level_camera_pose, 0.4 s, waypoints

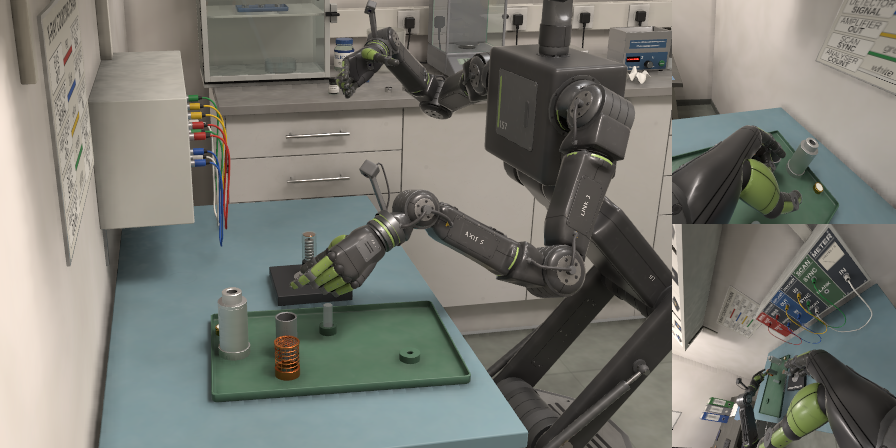R 73 374 1922, 30 6 -95, -92 27 -28, 96, tips 15 -12 123, 21 106 124, 4 106 125, -13 107 122, -28 104 102. L -57 595 1320, -82 55 18, 22 1 98, 33, tips 15 -14 124, 15 -79 125, 7 -44 75, -10 -40 66, -21 -39 59. Base. Camera 1519, 0 36 93, 100 0 0
R518593731530506405408527472096t500500500i500500500m500500500r500500500l500500500 L486649580418555518522501598033t500500500i500500500m500500500r500500500l500500500 B500500500

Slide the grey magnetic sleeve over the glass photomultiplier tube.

L487647578418554479475501597033t500501500i500499500r500500499l501500499
